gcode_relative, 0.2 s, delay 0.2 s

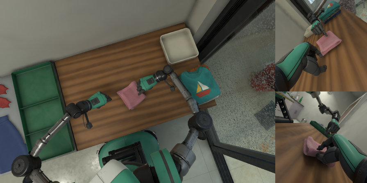R 470 -228 43, -11 53 -84, -14 83 54, 0, tips 17 35 125, 24 54 127, 6 45 63, -10 43 56, -22 42 51. L 470 -22 81, 4 -21 -98, -21 95 -21, 17, tips 15 -24 124, 15 -70 125, 6 -43 74, -10 -40 66, -21 -39 60. Base. Camera 301 -155 1164, 16 -5 -99, -32 -95 0

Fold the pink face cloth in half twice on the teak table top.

T1 G91 G1 X0.3 Y6.7 Z15.3 A-1.0 B0.0 C-0.1 S0.0
T2 G91 G1 X0.0 Y0.0 Z0.0 A0.0 B0.0 C0.0 S17.2
